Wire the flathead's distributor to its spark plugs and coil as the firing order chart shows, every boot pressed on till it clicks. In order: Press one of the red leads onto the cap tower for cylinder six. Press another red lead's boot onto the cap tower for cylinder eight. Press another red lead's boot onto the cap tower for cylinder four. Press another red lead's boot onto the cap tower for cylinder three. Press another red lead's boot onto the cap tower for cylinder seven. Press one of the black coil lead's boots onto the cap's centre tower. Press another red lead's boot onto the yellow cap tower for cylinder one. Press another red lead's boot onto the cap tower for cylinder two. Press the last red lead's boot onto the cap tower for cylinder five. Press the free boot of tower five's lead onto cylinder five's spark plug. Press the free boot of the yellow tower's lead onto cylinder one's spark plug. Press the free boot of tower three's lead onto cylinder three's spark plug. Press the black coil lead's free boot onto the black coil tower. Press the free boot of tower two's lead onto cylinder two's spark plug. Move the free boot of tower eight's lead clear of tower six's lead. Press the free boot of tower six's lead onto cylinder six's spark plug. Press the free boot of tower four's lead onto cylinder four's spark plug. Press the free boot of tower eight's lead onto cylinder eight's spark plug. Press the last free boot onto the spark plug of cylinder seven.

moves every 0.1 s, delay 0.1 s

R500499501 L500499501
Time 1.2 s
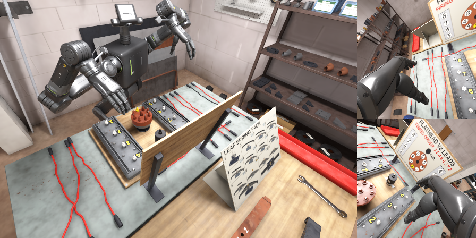C543 R439612389500600500590500456096t515488623i521606624m504606625r487607622l472604602e367622406 L507595476500600500410500544096t515512623i521394624m504394625r487393622l472396602e509574558

Lm500502500
Li498500500m500519499r500511501l500502501
Li496500500m500544485r500542494l502524507
Li495500500m502555462r502564467l506554496
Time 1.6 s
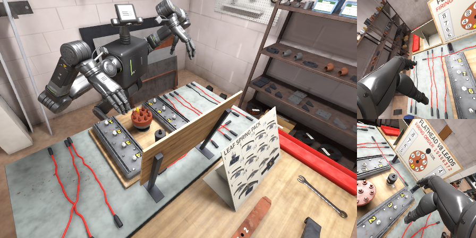C543 R439613389500600500590500456096t515488623i521606624m504606625r487607622l472604602e367622406 L507595476500600500410500544092t515512623i519394624m504416623r487409622l472402605e509574558

Lm502542456r503552448l507561468
Li498500500m502518468l504538454
Ll502512463
Lm500501494r500500495l500500483
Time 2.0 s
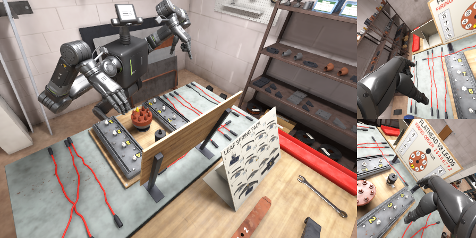C543 R439613389500600500590500456096t515488623i521606624m504606625r487607622l472604602e367622406 L507595476500600500410500544071t515512623i516395624m506456578r490461571l478461565e509574558

Lm500500496r500499495l501500494
Rm500498500
Ri498500500m500481499r500489501l500498501 Lr500500498
Ri496500500m500456485r500458494l502476507 Lr500500499
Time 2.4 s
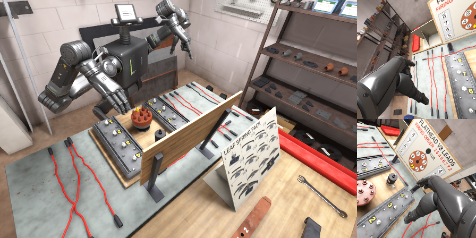C543 R439613389500600500590500456096t515488623i521606624m504601625r487604622l472604603e367622406 L507595476500600500410500544072t515512623i516395624m506456575r490460567l479461559e509574558

Ri495500500m502445462r502437467l506446496
Rm502458456r503449447l507439468
Ri498500500m502482468r502476456l505461455
Rr501496479l501489465
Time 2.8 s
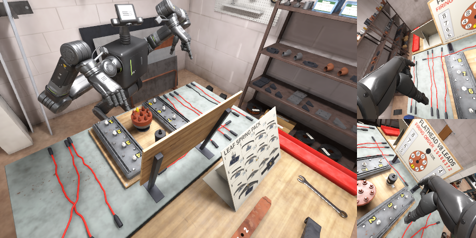C543 R439613389500600500590500456071t515488623i516604624m506544582r490540574l479538577e367622406 L507595476500600500410500544072t515512623i516395624m506456575r490460567l479461559e509574558

Rm500499494l500501483
Rm500500496r500500498
R500495502r500501496l501500497 L500496502e501502496
R499488502e498490501 L499489502e503503492
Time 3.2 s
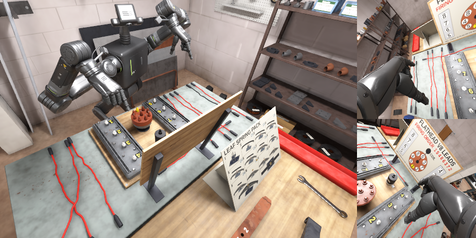C543 R439612389500600500590500456072t515488623i516605624m506544575r490540569l479539560e367621406 L507595476500600500410500544072t515512623i516395624m506456575r490460567l479461559e509574558

R499480502r500500498e495480503 L498480503e503500489
R499473502499500499500r500500499e490468505 L499474502e501495488
R500471502e487461507 L500472502500500499500e499492488
R501472501500500500500e488461507 L500474501e498491489
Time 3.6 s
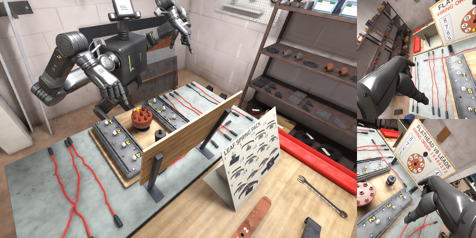C543 R438602389501600500590499456072t515488623i516605624m506544575r490540566l479539560e362608409 L507585477500600500410500544072t515512623i516395624m506456575r490460567l479461559e510573554

R502476500e492467505 L501477501500500500500e498490491
R502480500e494474503 L502481501e499491492
R502481501e495476503 L502482501e499491492
R502483501e498482501 L501485500e500490495
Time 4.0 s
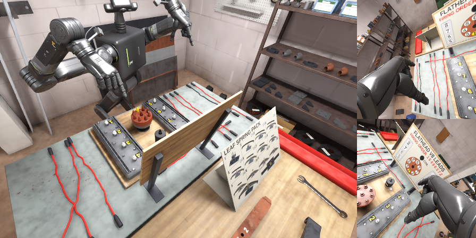C543 R439594389500600500590500456072t515488623i516605624m506544575r490540566l479539560e359595411 L507576477500600500410500544072t515512623i516395624m506456575r490460567l479461559e510569551

R501490501e501492498 L501492500e500492497
R501496501500500500500e503498498
hold
L501499502
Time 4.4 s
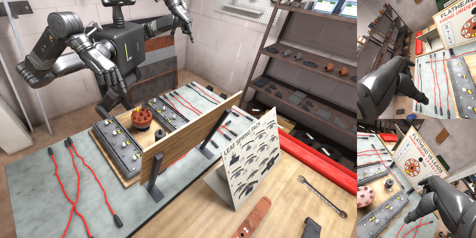C543 R439592389500600500590500456072t515488623i516605624m506544575r490540566l479539560e359592411 L507575476500600500410500544072t515512623i516395624m506456575r490460567l479461559e510567550

hold
hold
B496497494
B488490482
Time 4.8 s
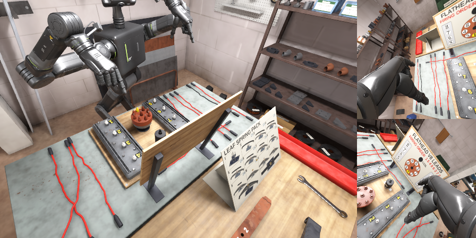C543 R438591389500600500590500456072t515488623i516605624m506544575r490540566l479539560e358593411 L507575476500600500410500544072t515512623i516395624m506456575r490460567l479461559e510567550

B476481465
B465473450
B457467439
B451463430
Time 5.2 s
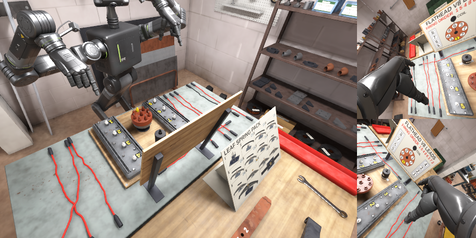C543 R403591384500600500583500444072t515488623i516606624m506544575r490540566l479539560e326594416 L482575461500600500417500556072t515512623i516395624m506456575r490460567l479461559e494567534

L497499501500500500500 B449462428
B450463429
R505498504 L507500504 B455466435
B463472446
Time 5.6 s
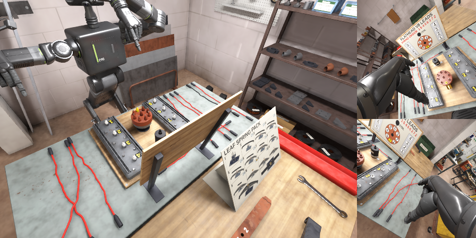C543 R346592386501600500570500429072t515488623i516605624m506544575r490540566l479539560e278592433 L439574446500600500430500571072t515512623i516395624m506456575r490460567l479461559e468567515

B473480461
B484488478
hold
hold
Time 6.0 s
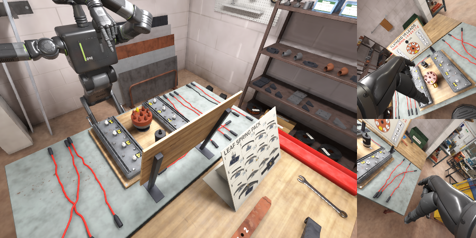C543 R325592391501600500564499424072t515488623i516605624m506544575r490540566l479539560e261591443 L423574443500600500436500577072t515512623i516395624m506456575r490460567l479461559e457567510

hold
hold
hold
hold
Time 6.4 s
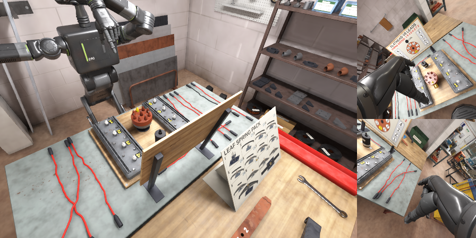C543 R327592389500600500565500424072t515488623i516605624m506544575r490540566l479539560e262593442 L425575442500600500435500576072t515512623i516395624m506456575r490460567l479461559e456567509

hold
hold
hold
hold
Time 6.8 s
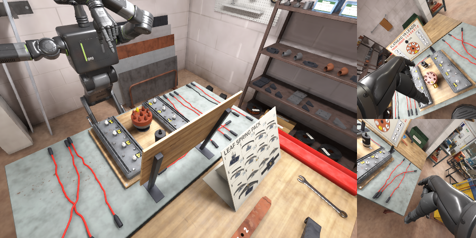C543 R326591390500600500565500424072t515488623i516605624m506544575r490540566l479539560e262593442 L424574442500600500435500576072t515512623i516395624m506456575r490460567l479461559e456567509

hold
hold
R501501500501501500500
R503504500502502499500
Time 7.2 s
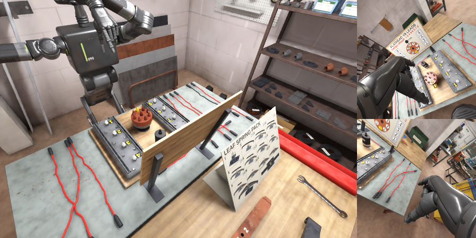C543 R326592390500600501564500423072t515488623i516605624m506544575r490540566l479539560e262592442 L424574442500600500435500576072t515512623i516395624m506456575r490460567l479461559e456567509

R504507500503503499500
R505510499504504499500e501508497
R506513499505505498500e501507496
R508515499506506498500e503509495
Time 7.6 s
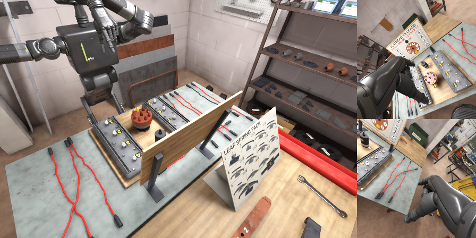C543 R328596389503600506560503420072t515488623i516605624m506544575r490540566l479539560e262595441 L424574442500600500436500576072t515512623i516395624m506456575r490460567l479461559e456567509

R511518499507506498500e505510494
R513520499508507498500
R515522499508507498500e507511492
R517522500508508499500e508511491 Le498499499
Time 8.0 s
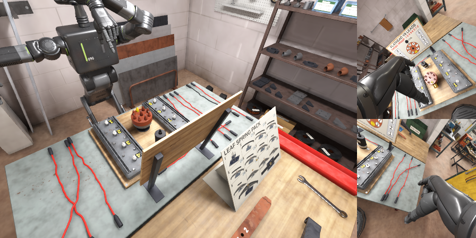C543 R333605389507598517552511415072t515488623i516605624m506544575r490540566l479539560e265600438 L424574442500600500435500576072t515512623i516395624m506456575r490460567l479461559e456567509

R520524501509508500500e509510489
R523523502508508500500e510509489
R525525503508509500500e511507489
R527524504508509501500e512506488
